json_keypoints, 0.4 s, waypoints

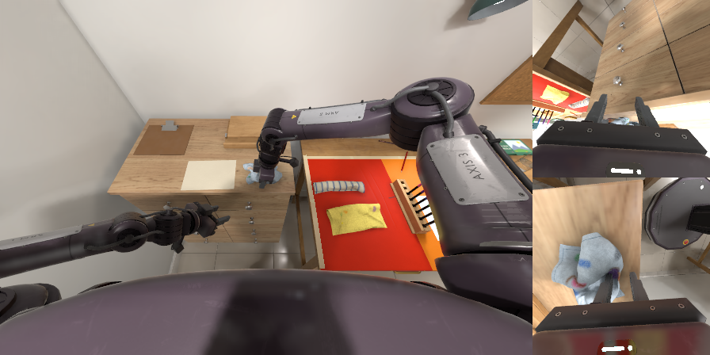R 501 18 923, -1 18 -98, -100 -1 1, 30. L 371 163 915, 49 -40 -77, 64 77 0, 50. Base. Head 0 56. Camera 127 2 1510, 56 0 -83, 0 -100 0
{"right": {"points": [501.6, -3.3, 1041.6, 525.8, 18.0, 923.3, 475.8, 17.7, 923.6]}, "left": {"points": [311.7, 211.6, 1007.1, 393.3, 190.0, 914.8, 348.8, 136.1, 914.6]}, "base": [0.0, 0.0, 0.000], "head": [0.000, 0.977]}

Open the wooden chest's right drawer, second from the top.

{"right": {"points": [504.8, -13.1, 1072.1, 530.8, 7.2, 954.0, 480.9, 8.6, 953.8]}, "left": {"points": [311.8, 211.7, 1007.1, 393.3, 190.2, 914.8, 348.8, 136.2, 914.6]}, "base": [-0.1, -0.1, 0.000], "head": [-0.003, 0.977]}
